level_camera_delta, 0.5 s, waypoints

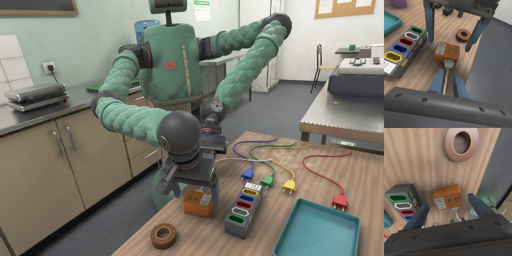R -21 385 467, 9 97 24, -94 0 35, 94. L 1 389 558, -24 71 -67, -94 0 34, 23. Camera 445, -3 39 92, 100 8 0

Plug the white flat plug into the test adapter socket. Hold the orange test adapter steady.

R497405494500500500500 L515442543501500500547
